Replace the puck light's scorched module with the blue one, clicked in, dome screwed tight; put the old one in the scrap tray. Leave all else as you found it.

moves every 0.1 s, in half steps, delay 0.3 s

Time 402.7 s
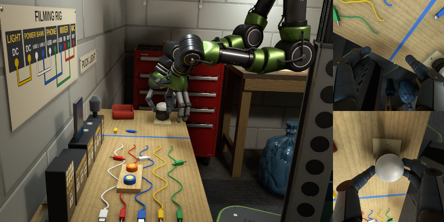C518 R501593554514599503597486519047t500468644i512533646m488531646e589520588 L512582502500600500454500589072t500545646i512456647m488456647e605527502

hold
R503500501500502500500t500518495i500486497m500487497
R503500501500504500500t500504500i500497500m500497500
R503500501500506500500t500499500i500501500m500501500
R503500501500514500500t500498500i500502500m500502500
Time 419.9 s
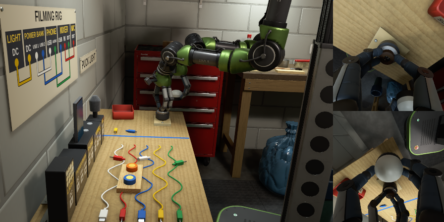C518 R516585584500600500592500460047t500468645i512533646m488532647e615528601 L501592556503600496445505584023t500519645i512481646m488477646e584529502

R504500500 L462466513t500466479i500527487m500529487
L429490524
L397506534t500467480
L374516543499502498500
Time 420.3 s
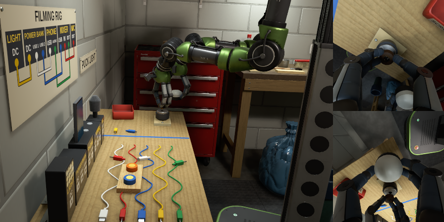C518 R516585584500600500592500460047t500467645i512532646m488531646e615528601 L499587556502600496445505584020t500517644i512482646m488478646e584528502

L366520544
L368518543
L380516540
L405512533
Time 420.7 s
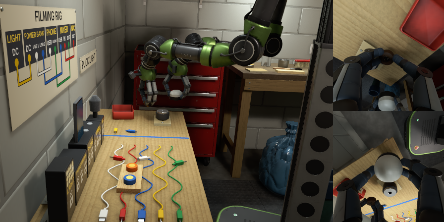C518 R516585584500600500592500460047t500467645i512532646m488531646e615528601 L481588562503600495446506584020t500517643i512482646m488478646e569526510

L433510522501502502500
L464506512
hold
hold
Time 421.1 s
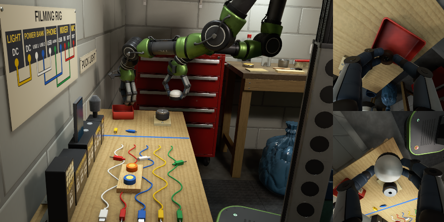C518 R516585584500600500592500460047t500467645i512532646m488531646e615528601 L462591568504600495446506584020t500517643i512482646m488478646e547516519

L502500499
hold
Lt500468481i500528486m500530486
L501504502
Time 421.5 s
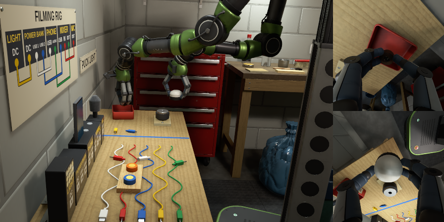C518 R516585584500600500592500460047t500467645i512532646m488531646e615528601 L458591569503600495447506584020t500517643i512482646m488478646e542512522

L501512502
L500522504
L502532504
L500538504
L501542502
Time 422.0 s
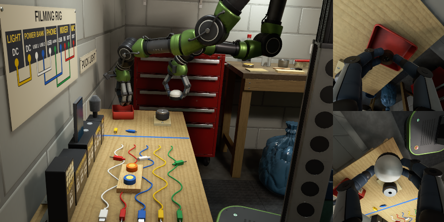C518 R516585584500600500592500460047t500467645i512532646m488531646e615528601 L458592570503600496447505585020t500517643i512482646m488478646e541512522

L501538502
L503530501
L502518499
hold
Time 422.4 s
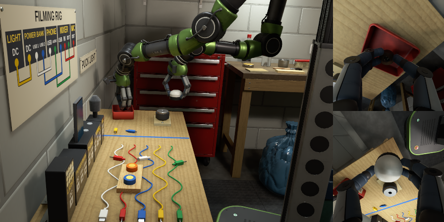C518 R516585584500600500592500460047t500467645i512532646m488531646e615528601 L458598570503600495447506584020t500517643i512482646m488478646e538510524

L502504499
hold
hold
hold
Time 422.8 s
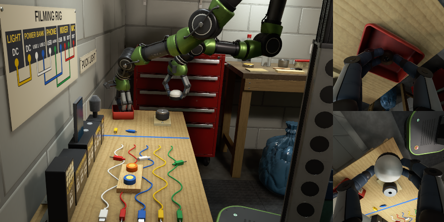C518 R516585584500600500592500460047t500467645i512532646m488531646e615528601 L458602570503600495447506585020t500517643i512482646m488478646e536508525

L502502499500502500500t500483492i500515494m500516494
L502502499500504500500t500501500i500501500m500501500
L502502499500506500500t500501500i500499500m500499500
Lt500502500i500497500m500497500
L503494501t500502500i500496500m500496500
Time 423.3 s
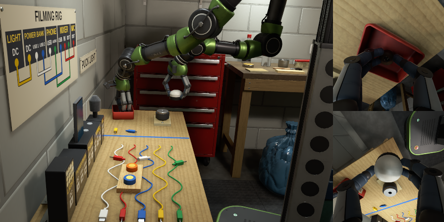C518 R516585584500600500592500460047t500467645i512532646m488531646e615528601 L458602570503600495447506585020t500517643i512482646m488478646e536508525

L503484501501502502500t500502500
L502464499t500502500
L504448494t500503500i500497500m500501500
L512444473t500504501i500497500
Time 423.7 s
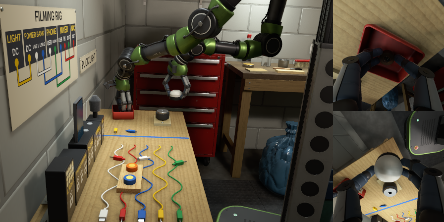C518 R516585584500600500592500460047t500467645i512532646m488531646e615528601 L458602570503600495449506586026t500520644i512479646m488475646e536507525

L521452446t500504501
L536470406
L548486374t500502501
L555496351
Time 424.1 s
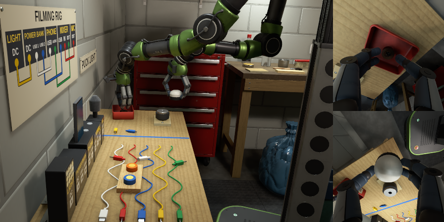C518 R516585584500600500592500460047t500467645i512532646m488531646e615528601 L458594569502600496450505586031t500523644i512476646m488474646e541512522

L557500342
L555500338497502499500
L553502337
L548502337
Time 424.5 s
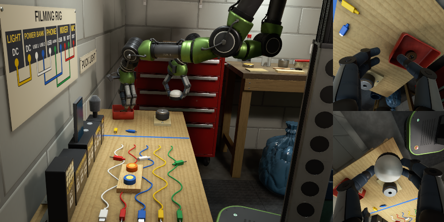C518 R516585584500600500592500460047t500467645i512532646m488531646e615528601 L465590550502600496450504586035t500527645i512475646m488474646e554521511

L544502337
L538500335
L533500333
L528502331
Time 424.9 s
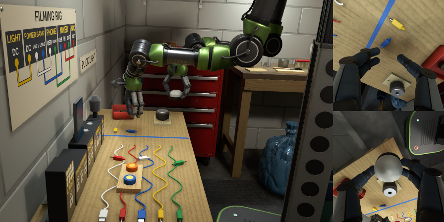C518 R516585584500600500592500460047t500467645i512532646m488531646e615528601 L474590522502600496450505587035t500527646i512475646m488474646e568526501

L521502332
L514500330
L511500332
L506500332
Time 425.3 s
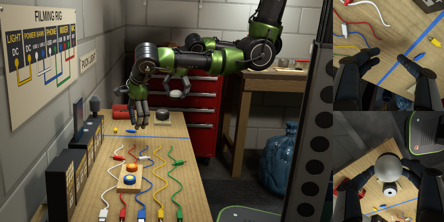C518 R516585584500600500592500460047t500467645i512532646m488531646e615528601 L480590494502600496450505587035t500527646i512475646m488474646e573527496

L504502333499502498500
L499502340
L498506351
L497510369
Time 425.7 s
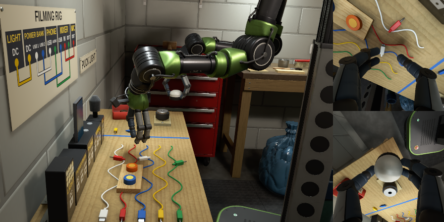C518 R516585584500600500592500460047t500467645i512532646m488531646e615528601 L482590469502600496450505587035t500527646i512475646m488474646e568526489

L498514386
L498512415
L499510441
L499506470
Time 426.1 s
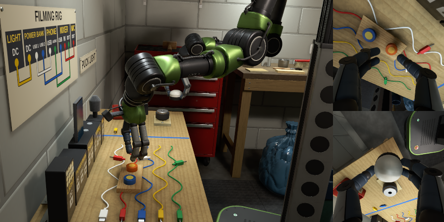C518 R516585584500600500592500460047t500467645i512532646m488531646e615528601 L482591439503600496451505587035t500527646i512475646m488474646e558520476

hold
L501500497
hold
hold
